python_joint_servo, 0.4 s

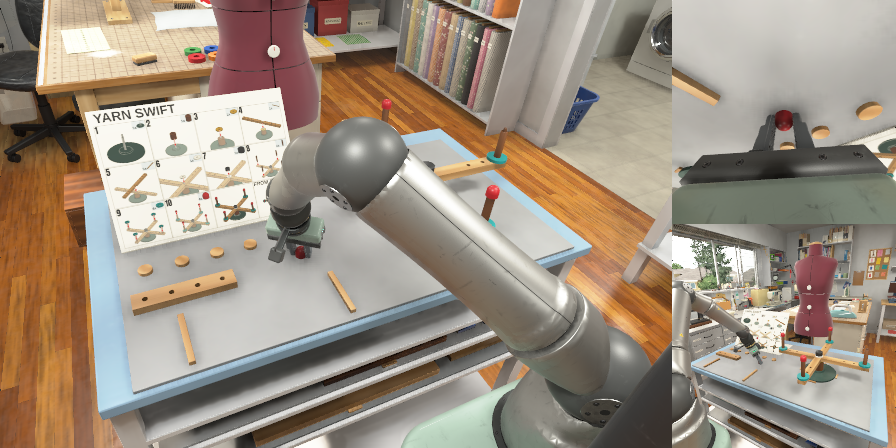R joints -52 51 -40 99 21 29 47, 599 162 23, 29 -23 -93, 61 79 0, 24. Torso joints 507. Base. Camera -119 446 714, 70 -36 -62, -42 -91 5
arm.servo_j([-0.904, 0.882, -0.697, 1.727, 0.362, 0.515, 0.815])
arm.gripper.move(0.024)
torso.move(0.507)
base.move(0.000, 0.000, 0.000)

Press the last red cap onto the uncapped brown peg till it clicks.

arm.servo_j([-0.942, 0.793, -0.758, 1.717, 0.313, 0.615, 0.822])
arm.gripper.move(0.000)
